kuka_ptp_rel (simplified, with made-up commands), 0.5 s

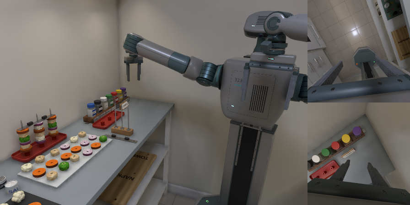R joints 125 52 67 87 -110 -85 -28, 11 -829 212, 0 -1 -100, -91 42 -1, 70. L joints 116 29 -71 129 -52 99 -73, 349 94 329, 0 0 -100, 0 -100 0, 128. Torso joints 704. Base. Camera 1161 208 563, -76 -56 -32, -60 80 2

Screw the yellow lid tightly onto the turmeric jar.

R: PTP_REL {A1 -0.07, A2 -0.05, A3 0.04, A4 0.14, A5 0.03, A6 0.03, A7 -0.08}
L: PTP_REL {A1 -0.03, A2 0.06, A3 0.01, A4 0.02, A5 -0.01, A6 0.01, A7 -0.04}
